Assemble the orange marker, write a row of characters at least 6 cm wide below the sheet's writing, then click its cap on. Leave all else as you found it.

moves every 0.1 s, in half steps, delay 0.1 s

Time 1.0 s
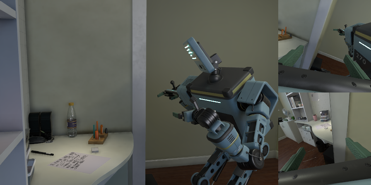C507 R550566719437517424422491562110e632614739 L561563572470507595594487531110e633612533

hold
R500494500 L500494500e505490491
R500482500e502482502 L500480500e514470481
R502466500e504466504 L502464500e518450476
R502454500e503458508 L502452500e516440476
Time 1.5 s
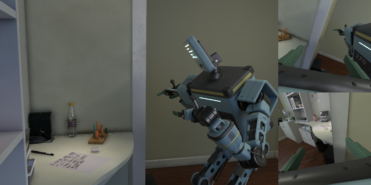C507 R550563719437517424422491562110e632612739 L561559572470507595594487531110e634609531

R500448500500500502500e499454514 L500446500500500502500e512438479
R498450500e499456514 L498448500e508440483
R500456500e499460508 L500456500e509446487
R500460500e499462506 L500462500e511450491
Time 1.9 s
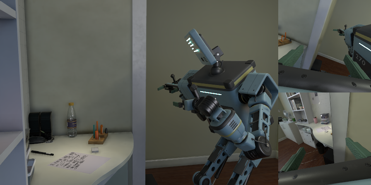C507 R550552719437516424422490562110e632602742 L561548572470506595594488531110e637596526

R500466500e500466502 L500470500500500498500e513454493
R500480500500500498500e503472494 L500484500e516462495
L500498498e512480497
hold
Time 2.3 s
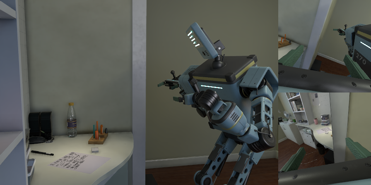C507 R550546719437517424422491562110e633595742 L561542572470507595594487531110e639586524

hold
R500498500
hold
B501501498
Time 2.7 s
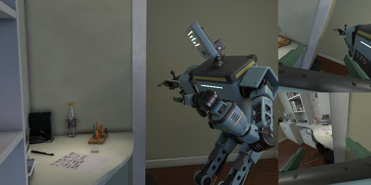C507 R550546719437517424422491562110e633595742 L561543572470507595594487531110e640585524

B504503492
B508507483
B514512474
B519516465
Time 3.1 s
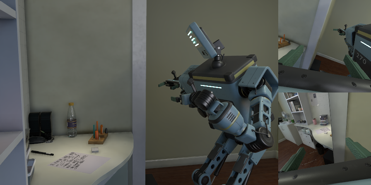C507 R552546720435517426424491565110e634595740 L557543572473507596595487528110e636585522

B523519456
B527522448
L498500500 B531525442
B534528436
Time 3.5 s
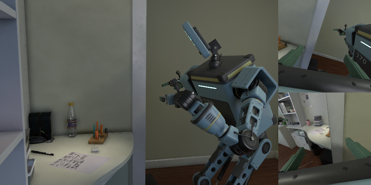C507 R558546720425517436434491575110e642595729 L542543573487507599598487514110e615585513

B537530431
B539531426
B541531423
B542532421
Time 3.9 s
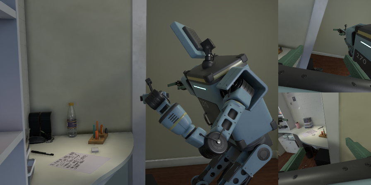C507 R567546718413517454452491587110e651595710 L520543578509507599599487492110e579585504

B543533420
B543533421
B541532423
B540532424
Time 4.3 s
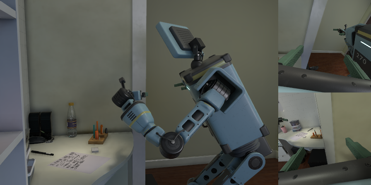C507 R576546714404517477475491596110e655595686 L496543590533507594594487468110e536585504

B538530428
B536528433
B533526439
B529524445
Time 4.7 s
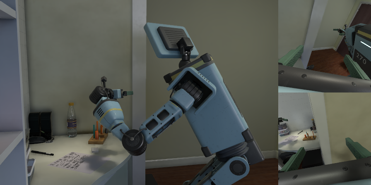C507 R583546709401517498496491600110e655595664 L479543605552507585585487449110e498585513

B525520452
R502500501 B521517459
B516514469
B511510478
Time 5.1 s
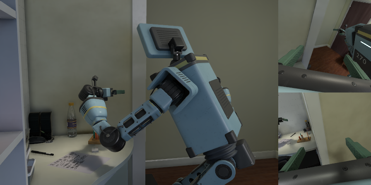C507 R587546705402517512510491599110e651595649 L469543617564507577577487437110e474585523

B506506487
hold
hold
hold
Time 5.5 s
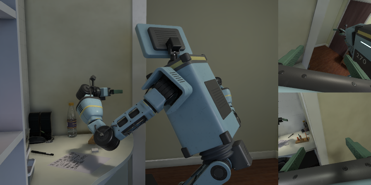C507 R588546704403517515514491599110e650595644 L467543619566507575575487435110e467585527

hold
hold
E504502
E523509
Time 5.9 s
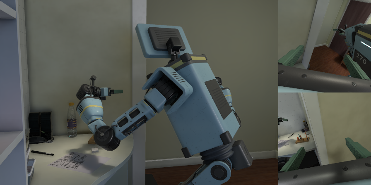C507 R588546704403517515514491599110e650595645 L467543619566507575575487435110e467585527

E553521
E587535
E612545
E623550
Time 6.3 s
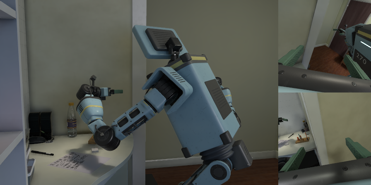C507 R588546704403517515514491599110e650595645 L467543619566507575575487435110e467585527

E617547
E594538
E560524
hold
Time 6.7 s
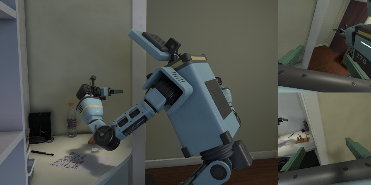C507 R588546704403517515514491599110e650595645 L467543619566507575575487435110e467585527

hold
hold
hold
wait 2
R487500492497482486460 L495500498505500484460
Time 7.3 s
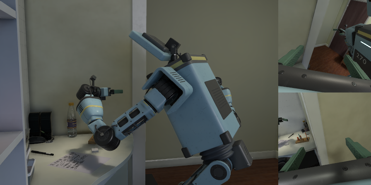C507 R588546704403517515514491599110e650595645 L467543619566507575575487435110e467585527

R471502484493464475460 L490502495508500463460
R457504479490452470460 L484504495510496450463
R449504473487444469460 L480504496512492443500
R443508469483440470467 L474504498512486437500
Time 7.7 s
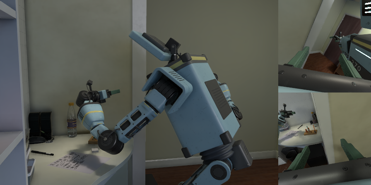C507 R582546701406532491489495599078e657585658 L465543618565487575571473435074e472591527

R438510466479438476500 L470506504509482434500
R431510465475440488500 L467510509507478434500
R426514462469444496500e467452600 L463512515505472435500
R422518459464452506500e464466580 L458514521504470437500
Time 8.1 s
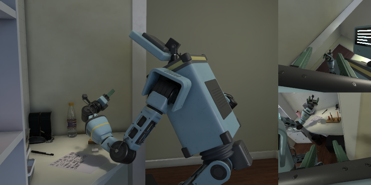C507 R568548694428542445446516583045e657571685 L459545619540455580559445440066e486603525

R422520457460464514500e460480562 L458516525501470442500
R422522459458480521500e464498542 L462520530498470450500
R425524460457492523500e472504529 L465522533496470457500
R422528459458506525500e475522513 L466526537494470464500
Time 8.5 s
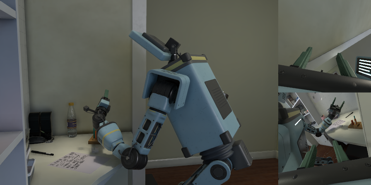C507 R550553684446516418423530556045e649565700 L450548625499446584542423451066e498609525

R420532458458518525500e473554490 L468526541488470472500
R414538453460530524500e469584466 L472530541483470481500
R406542448463538521500 L477532538477470489500
R400544443467544516500 L482536534468472498500e382406458
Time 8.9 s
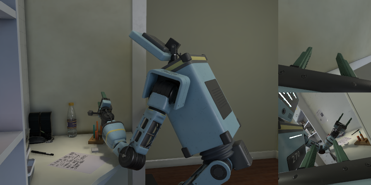C507 R533561675438480424423534554045e642576700 L443554634469456584533412467066e493606522

R396546445473548507500 L481542530455476505500e390400476
R393550446480550503500 L485546531444482511500
R387552448489548498500 L493546530438488515500
R383552449497544491500 L496544527433494519500
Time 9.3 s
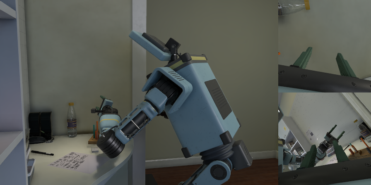C507 R510573662419463454441542569045e631600681 L440563641454482587539408502066e469585517

R382552452506538485500 L497544522429500520500
R385552455515532482500 L500542519426506519500
R388550458521528480500 L501540516426510519500
R394548462528524478500 L503536514426514519500
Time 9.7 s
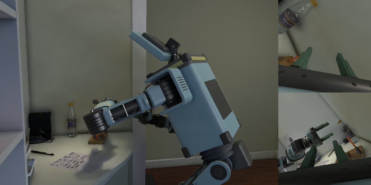C507 R485586651407472477467543584045e612612669 L439572646452521585552428547066e454561522

R402546466535520478500e384488563 L504534511426518517500
R410542472541516477500e386480556 L503530508429520516500
R421538472543514477500e387472547 L504526505435520514500
R435532478539512478500e400468536 L505522502443518511500
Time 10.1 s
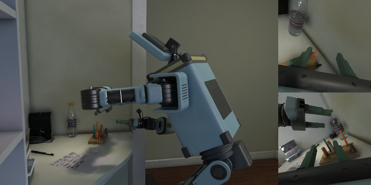C507 R464597644401492488486524596045e589611679 L439580648456557569567470568066e448539535

R447524482533508480500e417470524 L504516501452516508500
R466516488525504485500 L502512499468512505500
R485506494 L502504499485506501500
hold
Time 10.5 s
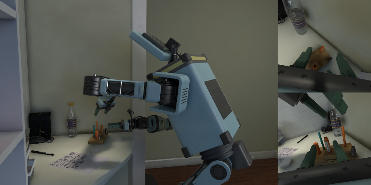C507 R452602640400508495495501600045e571605684 L440584649458576550576499565066e449527546

R499498498500500500500
R500498500
hold
hold
R487506500500500500490 L492516507500500500460
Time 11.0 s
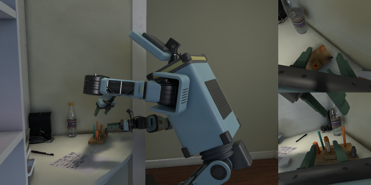C507 R452602640401509495495500600045e571604684 L440584648459577549576500565066e449527547

R473516501 L482532517
R461522503502502499500 L476544523
R459522504 L474548524
R465518502501502497500 L477542520
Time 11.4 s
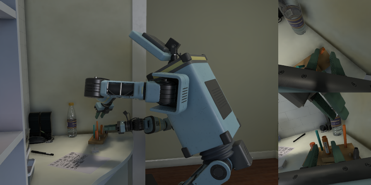C507 R445606641401509496495499600035e567605682 L436591652459577549576500565026e449531550

R473512501 L482532517501498502500
R478504499 L488524515
R483500500 L491516511
R489500499 L496508506
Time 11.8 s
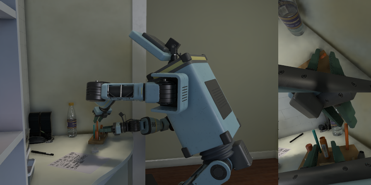C507 R440608641401510496496499600035e562604679 L432598656458576549576500565026e450536554

hold
hold
R500500500500500500466 L499500498500500500481
hold
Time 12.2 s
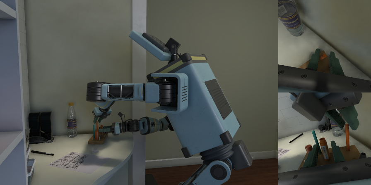C507 R439608641401510496496499600035e561604679 L432598656458576549576500565026e450536555

L500500500
hold
hold
hold
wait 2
